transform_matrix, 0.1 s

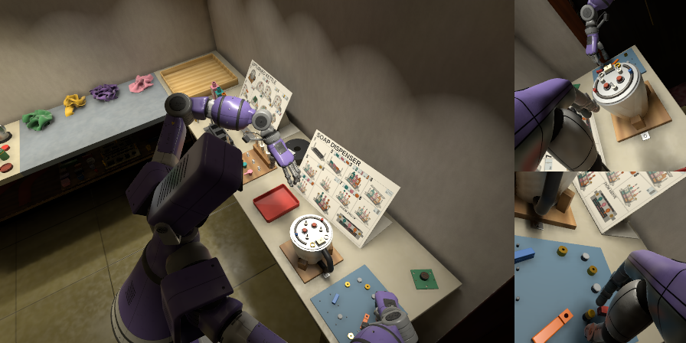R 522 -367 48, 0 0 -100, 64 77 0, 15, tips 15 26 125, 16 68 126, 6 44 74, -10 40 66. L 486 149 265, 0 0 -100, -17 98 0, 96, tips 15 12 123, 21 -106 124, 4 -106 125, -13 -107 122. Base. Camera 111 -538 1151, 25 63 -74, 87 -48 -11
right matrix: -0.766 0.643 0.003 0.522 0.643 0.766 0.001 -0.367 -0.001 0.002 -1.000 0.048; gripper: 0.015; thumb: 0.015 0.026 0.125; index: 0.016 0.068 0.126; middle: 0.006 0.044 0.074; ring: -0.010 0.040 0.066
left matrix: -0.985 -0.174 0.003 0.486 -0.174 0.985 0.003 0.149 -0.004 0.003 -1.000 0.265; gripper: 0.096; thumb: 0.015 0.012 0.123; index: 0.021 -0.106 0.124; middle: 0.004 -0.106 0.125; ring: -0.013 -0.107 0.122
base: 0.000 0.000 0.000

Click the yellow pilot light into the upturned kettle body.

right matrix: -0.767 0.642 0.003 0.523 0.642 0.767 0.000 -0.365 -0.003 0.002 -1.000 0.047; gripper: 0.014; thumb: 0.015 0.027 0.124; index: 0.016 0.066 0.125
left matrix: -0.985 -0.174 0.003 0.486 -0.174 0.985 0.004 0.149 -0.003 0.003 -1.000 0.265
